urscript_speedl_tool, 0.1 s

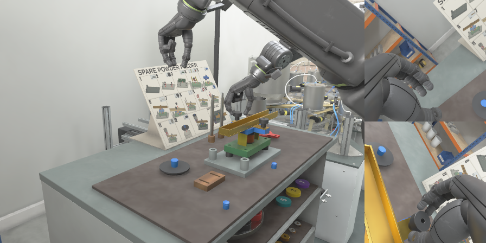R 177 246 928, -3 100 1, -99 -3 12, 30, tips 13 18 104, 21 61 105, 5 61 105, -8 34 51, -18 33 46. L -11 76 747, 0 100 0, 75 0 -66, 25, tips 13 -21 105, 20 -58 105, 5 -58 105, -8 -34 56, -18 -33 50. Base. Camera 397, 0 29 96, 100 0 0

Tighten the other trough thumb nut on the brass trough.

speedl(in_tool([-0.003, 0.002, 0.000, -0.02, 0.11, -1.55]), a=5) # right
rq_move(159) # right
set_thumb([0.000, 0.000, 0.000]) # right
set_index([-0.010, 0.001, 0.000]) # right
set_middle([0.000, 0.000, 0.000]) # right
set_ring([0.000, 0.000, 0.000]) # right
set_little([0.000, 0.000, 0.000]) # right
speedl(in_tool([0.000, 0.000, 0.000, 0.00, 0.00, 0.00]), a=5) # left
rq_move(176) # left
set_thumb([0.000, 0.000, 0.000]) # left
set_index([0.000, 0.000, 0.000]) # left
set_middle([0.000, 0.000, 0.000]) # left
set_ring([0.000, 0.000, 0.000]) # left
set_little([0.000, 0.000, 0.000]) # left
set_base([0.000, 0.000, 0.00])
